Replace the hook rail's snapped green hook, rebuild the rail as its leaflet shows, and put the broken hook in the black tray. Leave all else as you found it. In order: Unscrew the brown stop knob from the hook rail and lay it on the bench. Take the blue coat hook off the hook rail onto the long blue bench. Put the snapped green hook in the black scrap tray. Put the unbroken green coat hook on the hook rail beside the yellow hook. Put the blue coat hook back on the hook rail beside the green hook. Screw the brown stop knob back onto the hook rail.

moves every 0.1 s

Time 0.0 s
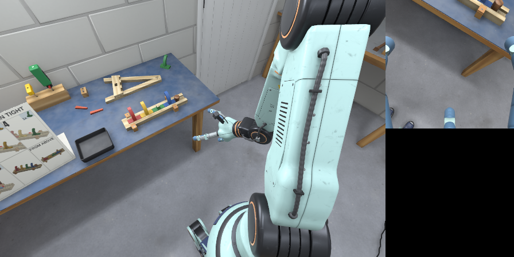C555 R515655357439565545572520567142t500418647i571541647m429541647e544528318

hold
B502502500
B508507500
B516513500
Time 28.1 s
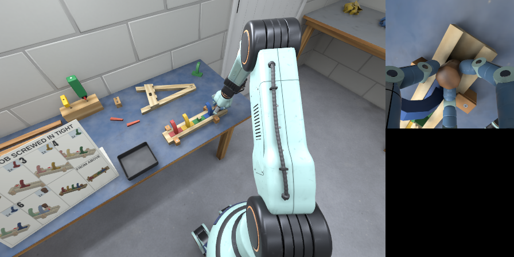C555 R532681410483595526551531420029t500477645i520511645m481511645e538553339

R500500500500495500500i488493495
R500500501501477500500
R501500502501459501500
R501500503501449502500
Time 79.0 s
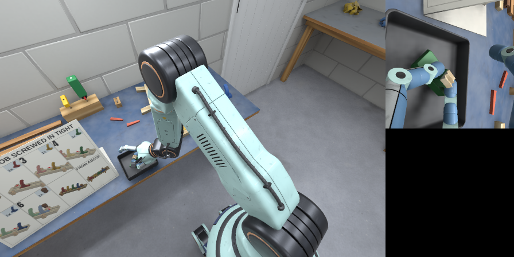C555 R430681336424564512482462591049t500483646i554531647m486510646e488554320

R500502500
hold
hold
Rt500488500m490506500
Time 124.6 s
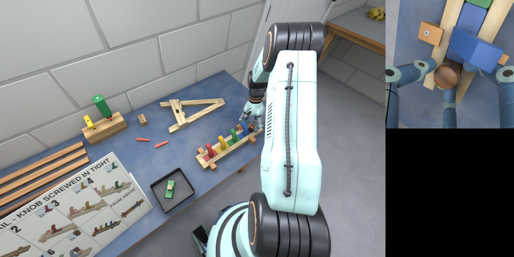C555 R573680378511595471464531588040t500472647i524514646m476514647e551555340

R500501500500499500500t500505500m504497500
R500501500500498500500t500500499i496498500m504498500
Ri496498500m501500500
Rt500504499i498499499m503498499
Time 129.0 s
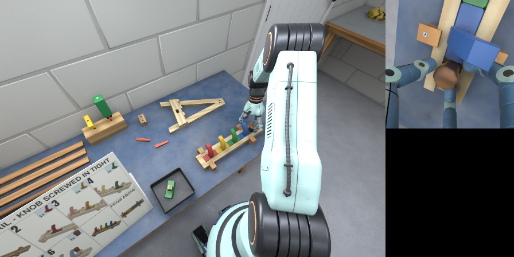C555 R573680378511595471465531588041t500472647i524514646m475515647e551555340

hold
hold
R500500500500499500500t500505500i495497500m505497500
hold
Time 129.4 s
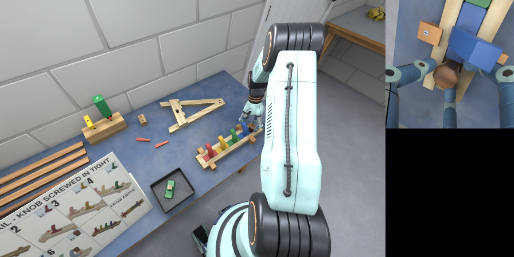C555 R573681378511595471463531588040t500472647i524514647m476514647e551555340

R500501500500499500500t500505500i495497500m505497500
R500501500500499500500t500499500i495497500m505497500
Rt500504498i497498498m504497498
R500500500500504500500t500509497i492496496m508495496
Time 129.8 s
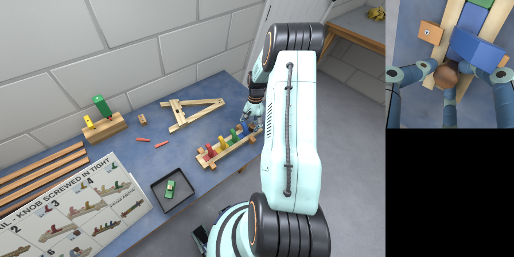C555 R573681378512595471462531587031t500473647i518510647m480512647e551555340

R500500500499522500500
R501500501498542500500t500510497i493496497m509494496
R502500501498552500500m511492494
R502500500498556500500t500510496i493495497m512491494
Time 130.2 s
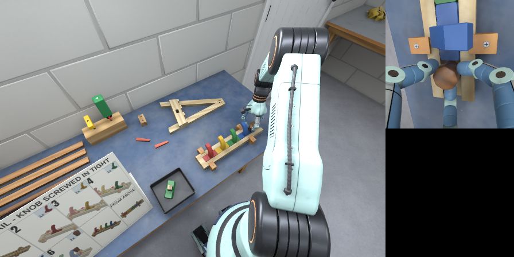C555 R573681378496594467512533594029t500476647i516510645m480513647e556558341

R502500499498557501500t500511495i491495496m514490493
R502499498498557502500t500512495i490494495m515488492
R501499498499558502500
R500499497500558501500m514487492
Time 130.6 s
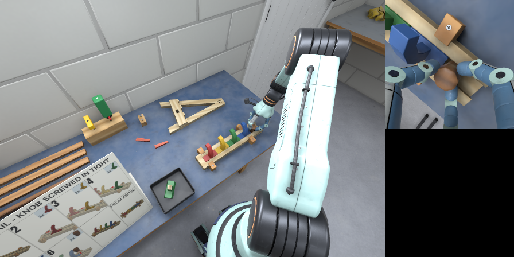C555 R574681378470594481579535550028t500477646i516510645m480514646e566557338

R499499497500557500500
R498499497500557499500
R498499496499557499500
R497499497499556499500
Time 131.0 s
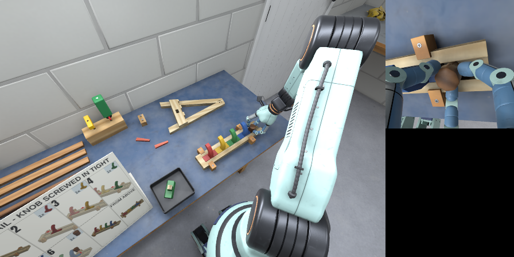C555 R574681378468594510590534472028t500478646i516511645m481515646e567548332

R496500497499554498500t500509496i490492495m513484492
R496500497498547498500
R497499498499528499500
Ri488494495
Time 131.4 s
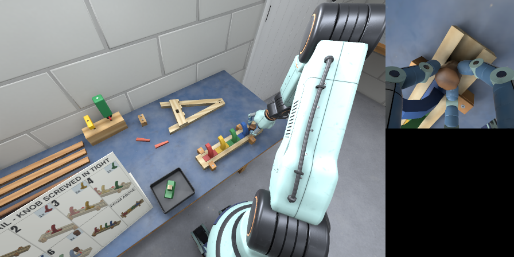C555 R574681377482595526554531422028t500478646i518510645m482515646e563543330

hold
hold
Rt500505498i494497498m506492497
R497499500500498500500t500501500i500499500m501500500
R497499500500497500500t500498500i502501500m498501500
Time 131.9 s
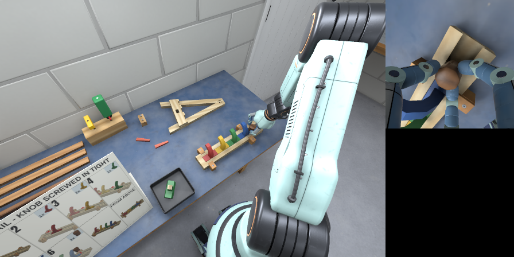C555 R574681377482595526553531421029t500477646i518511646m482516646e563543329

R498499501500493501500t500496500i503502500m496502500
R499499501502478502500t500496500
R501498502503462503500t500497500i501500499
R501498502503451504500m499500500
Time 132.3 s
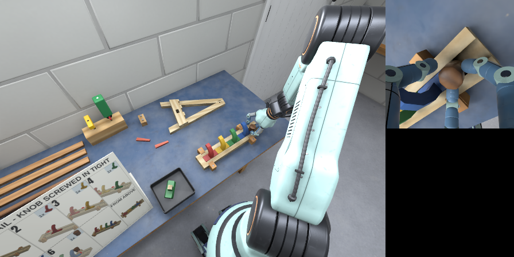C555 R574680378472594521574534443037t500473646i522513646m478517646e566545330

R501498503503445505500i501500500m499499500
R501498503501443504500t500499500i502501500
R500498503500443503500
R499499503500443502500
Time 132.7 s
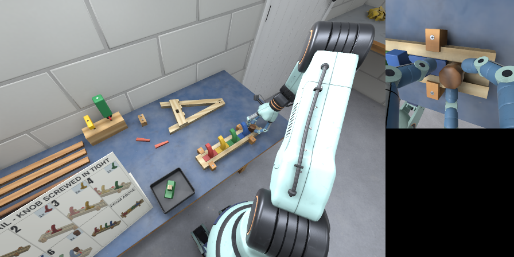C555 R574679378461592492590540518039t500472646i523513646m477517647e569554335

R498501503500443501500
R497501503501443499500
R497502502502444498500
R496502501504444498500i500500501m499499500
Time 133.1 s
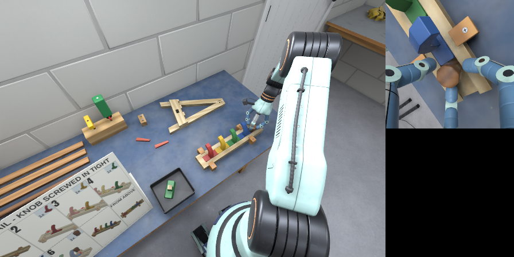C555 R574679378481592466543539581040t500472646i524514646m477517646e562560341

R496503500505444498500i501500501
R497503499506447499500m499498500
R497502499505454500500i501500500m499499500
R498501499503473500500m499499500
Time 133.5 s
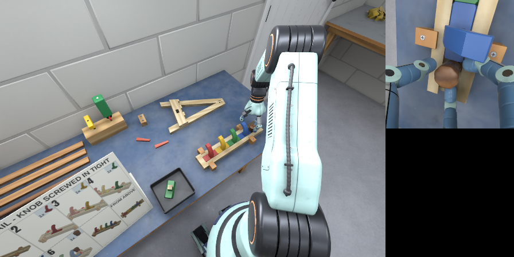C555 R574681378509595469471532590040t500472646i524514646m476515647e552556341

R499500500501491500500t500499500
Ri500501500
hold
hold
hold
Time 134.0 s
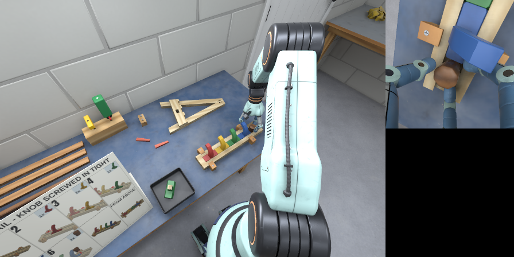C555 R573681378511595471464531588041t500471646i524514646m475514647e551555340

hold
R499501500
hold
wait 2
R500500500500499500500t500510500i496498500m504497500
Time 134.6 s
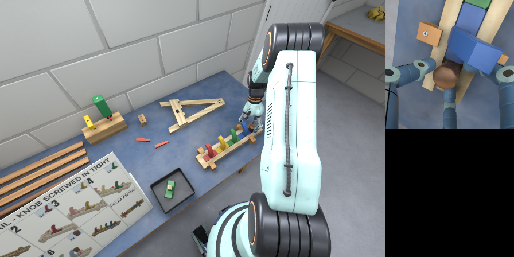C555 R573681378511595471464531588041t500471646i524514646m475514647e551555340

hold
R500500500500499500500t500502500i496498500m504497500
R500500501501498500500t500498499i496497500m505498500
R500500501500499500500t500497499m500500499
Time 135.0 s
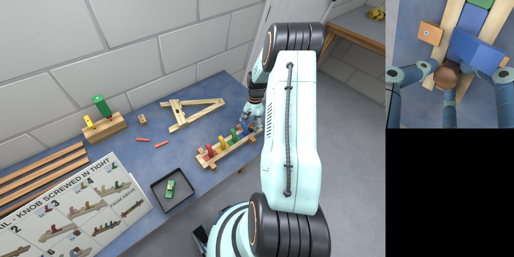C555 R573681378512595472462531587033t500473647i520512646m479512647e551555340

R500500500500505500500i496497500
R500500500499523500500t500506499i497498499m505497498
R502500501498541500500t500509498i495497497m509495497
R503501501497552500500
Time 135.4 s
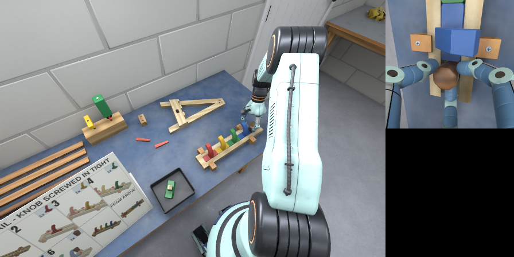C555 R573681378499595467503533595029t500475647i516509645m480514646e554557341

R503501500498556501500t500508497i495497497m509492496
R502500499498557501500t500509497i493497497m510490496
R501500498499556501500t500510496i492496496m512489494
R501500497499557501500t500510496i491495496m514488493
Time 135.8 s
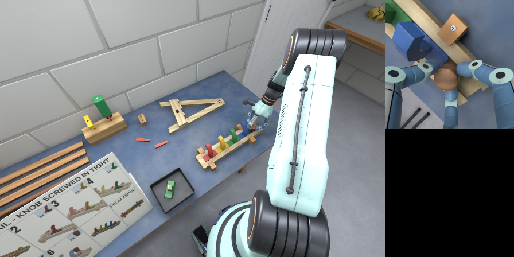C555 R574681378474594478573534559028t500477646i515510645m480515646e563558339

R500500496500557501500t500511495i490493495m515487492
R499500496500558501500
R498500496500558500500t500510496m514485492
R497500496500557499500
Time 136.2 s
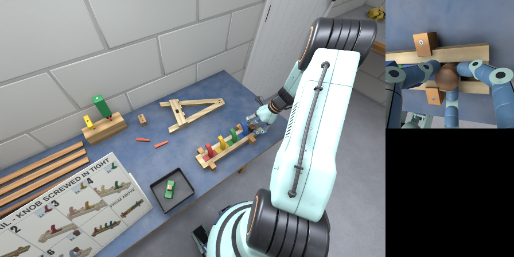C555 R574681378467594507592534481028t500478646i516510645m481516646e568550334

R496500496499556498500
R496500496498553498500
R495500497498547499500
R496500498499528499500t500509496i488494494m512483492
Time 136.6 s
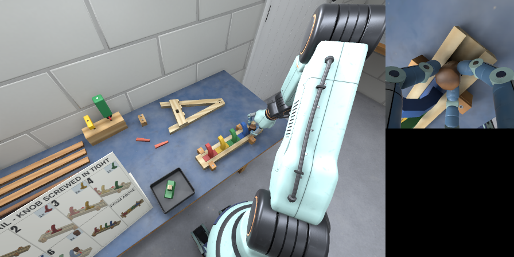C555 R574681377481595525556531423028t500478646i518509645m482516646e564543330

R496500499500509500500
Ri485495494
Ri486496494
Rt500507497i489497495m510490495
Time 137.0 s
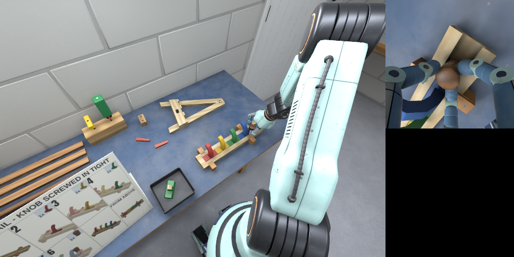C555 R574681377482595526552531421028t500478646i518510645m481514646e563543330

Rt500502499i496499499m503496499
R497500500500498500500t500499500i501500500m499501500
R497500500500496500500t500497500i502501500m497502500
R498500500501493500500t500495500i503501500m496502500
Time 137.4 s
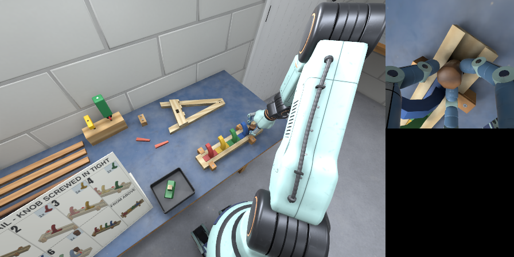C555 R574681377481595525555531423034t500476646i522512646m480515646e563543330

R500499501502479501500t500496500
R501498502503462503500t500498500m499501500
R501498503503451504500
R501498503502445505500i501501500m499500500
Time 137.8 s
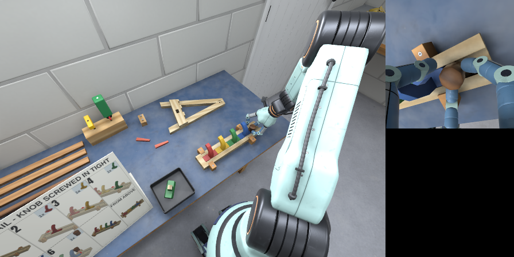C555 R573680378465593512587537468038t500473646i523512646m478517646e567546331

R501498503501443505500t500499500m499499500
R500498503501443503500m499499500
R499499503500444502500i501501500
R498500503500444500500m500499500
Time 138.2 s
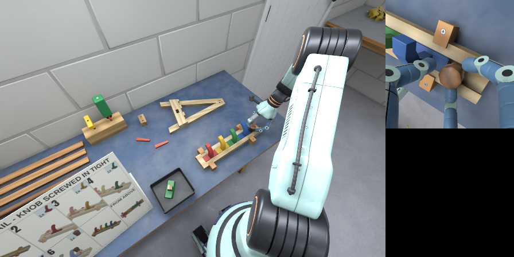C555 R574679378465591480579541546040t500472646i524513646m476516646e568556337

R497502503501443499500
R496502502502443498500
R496502501504443498500
R496502500505444498500
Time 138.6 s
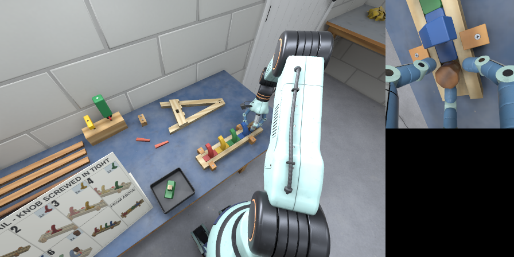C555 R574680378493593465516536592040t500472646i524513646m476515646e559560341

R497503499505446499500
R497503499505453500500i501501500m499500500
R498502499503472500500
R499500500501491500500
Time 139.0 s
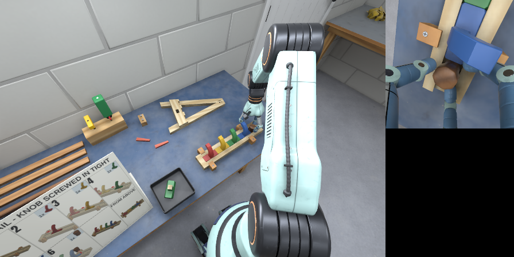C555 R573681378511595471464531588041t500472646i525514646m476515646e551555341

hold
hold
R500500500500499500500t500505500i496498500m504497500
Rt500501500i499500500m501498500
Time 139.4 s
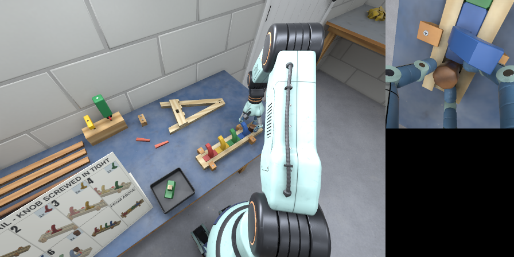C555 R573681378512595471463531588038t500473646i524513646m477514646e551555340

R500500500500499500500t500504499i494497498m506496498
R500500500501499500500t500508497i490494496m510494496
Rt500510496i487492494m513492494
R500500500500504500500t500508497i492496497m509495496
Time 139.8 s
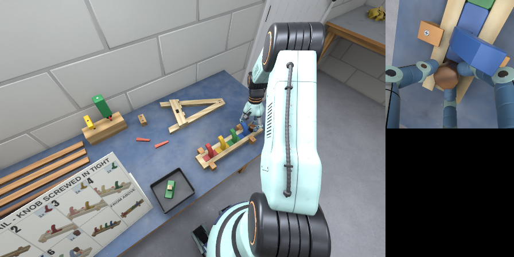C555 R573681378512595472463531588029t500475645i517509643m480512645e551555340

R500500501499522500500m509494496
R501500501498541500500t500505498i498500499m505495497
R502500501497552500500t500506498i497499499m507494497
R502500500497557501500t500507497i496497498m509493496
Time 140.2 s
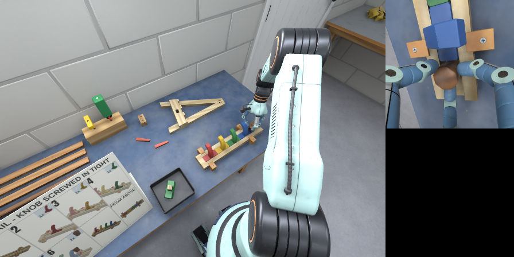C555 R573681378492594468522533592029t500475645i516510644m480512645e556558341

R501500499498557502500t500509497i494496498m511492495
R501500498499557501500t500508497
R501500498499558501500
R500500497499558501500i495496497m511490494
